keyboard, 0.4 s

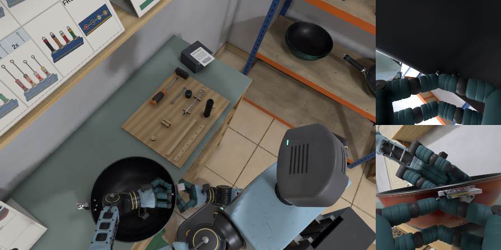R 29 1028 231, -96 -26 -10, -15 15 98, 0, tips 19 -7 109, 19 8 109, -19 4 107, -19 -5 106. L 34 995 247, 92 23 32, -39 60 70, 0, tips 19 5 105, 19 -5 105, -19 -5 105, -19 5 105. Base. Camera 1090, 8 88 46, 100 -9 0

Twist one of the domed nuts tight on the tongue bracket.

R> d1 r1 s3 k8 q3 L> thumb 0 8 5 index 0 -11 9 middle 0 -12 9 ring 0 12 9
